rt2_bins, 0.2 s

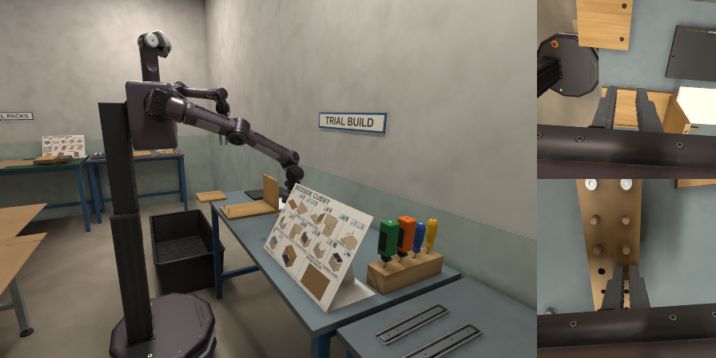R 619 -274 61, 0 -1 -100, 100 0 0, 6. L 444 293 363, -1 0 -100, 100 0 -1, 22. Base. Camera -2 -1345 556, 40 88 -24, 91 -41 0

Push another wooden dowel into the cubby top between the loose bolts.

0 127 128 129 128 128 128 254 128 128 128 128 128 128 203 128 128 128
